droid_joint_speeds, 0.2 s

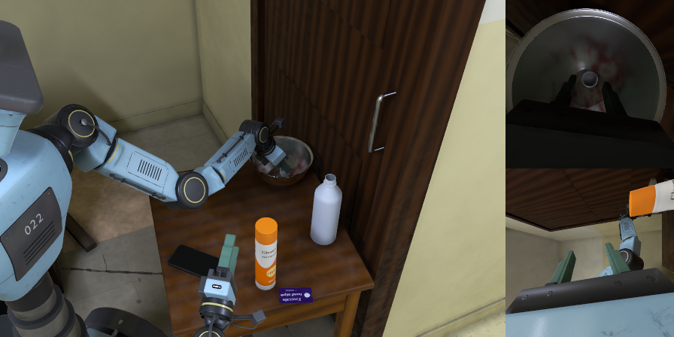R joints 45 3 -60 70 -30 48 -12, 421 191 958, -16 94 31, -5 30 -95, 56. L joints 39 17 77 69 -23 -66 157, 348 740 710, 28 43 -86, 84 -54 1, 48. Torso joints 220. Camera 727 -443 1818, -28 69 -67, 93 37 -1

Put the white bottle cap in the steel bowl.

[0.00, 0.00, 0.00, 0.00, 0.00, 0.00, 0.00, 0.49, 0.14, -0.14, -0.09, 0.69, -0.10, -0.57, -0.15, 0.56, 0.000]
